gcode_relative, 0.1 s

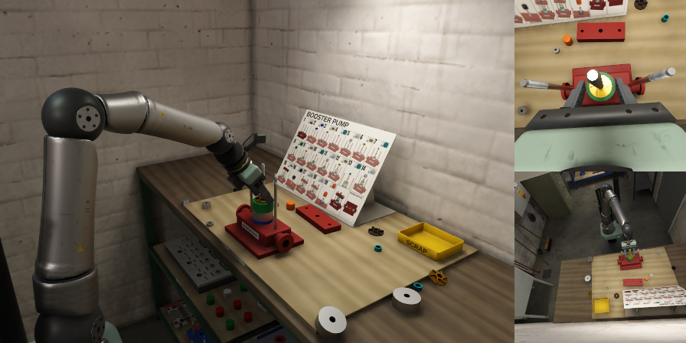R 564 177 144, 57 1 -82, 1 -100 -1, 56. Base. Camera 27 -688 597, 48 80 -35, 85 -52 -1

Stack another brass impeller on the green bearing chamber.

G91 G1 X0.0 Y-0.1 Z0.6
